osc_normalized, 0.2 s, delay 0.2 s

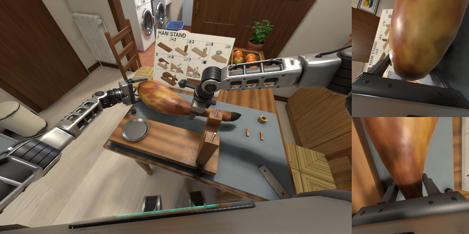R 462 -115 838, 22 13 -97, 92 -35 16, 60. L 626 108 851, 53 -83 -19, -17 12 -98, 97. Base. Head -5 53. Camera 117 -7 1266, 60 -5 -80, -9 -100 0

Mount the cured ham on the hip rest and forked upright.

[-0.084, 0.035, 0.178, -0.011, 0.151, -0.024, 0.09, -0.076, 0.024, 0.071, -0.008, 0.159, -0.022, -0.59, 0.000, 0.000, 0.000, 0.000, 0.000]
